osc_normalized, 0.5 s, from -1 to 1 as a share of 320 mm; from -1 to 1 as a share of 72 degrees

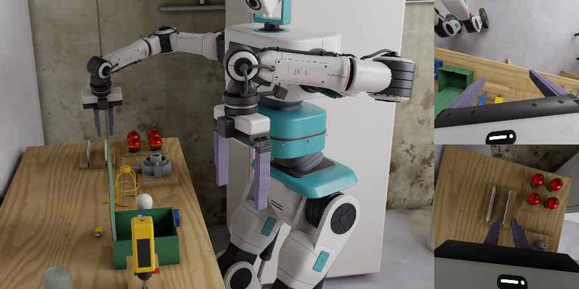R 380 -536 127, -12 -30 -94, -95 30 3, 30. L 441 408 273, 0 0 -100, 0 100 0, 128. Base. Camera 1025 1291 744, -49 -81 -33, -86 52 -1

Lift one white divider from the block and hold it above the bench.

[-0.004, -0.022, -0.036, -0.010, -0.011, -0.045, 0.53, 0.000, 0.000, 0.000, 0.000, 0.000, 0.000, -1.00, 0.000, 0.000, 0.000]
